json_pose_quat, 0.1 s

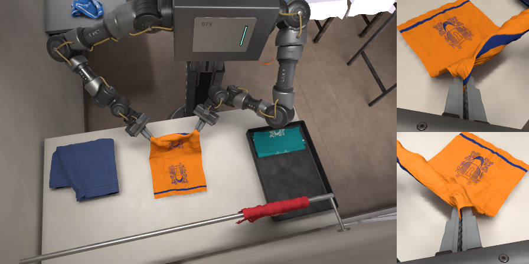R 354 -297 949, 42 55 -72, 83 -55 7, 2. L 324 -79 949, 54 -44 -72, -67 -74 -4, 3. Base. Camera 824 -180 2089, -40 9 -91, 6 100 7
{"right": {"position": [0.354, -0.297, 0.949], "rotation": [0.149, -0.809, -0.452, -0.346], "gripper": 0.002}, "left": {"position": [0.324, -0.079, 0.949], "rotation": [0.115, 0.863, -0.339, 0.356], "gripper": 0.003}, "base": [0.000, 0.000, 0.000]}

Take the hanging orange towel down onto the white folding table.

{"right": {"position": [0.335, -0.303, 0.931], "rotation": [0.152, -0.817, -0.447, -0.330], "gripper": 0.004}, "left": {"position": [0.304, -0.080, 0.931], "rotation": [0.119, 0.869, -0.338, 0.342], "gripper": 0.004}}
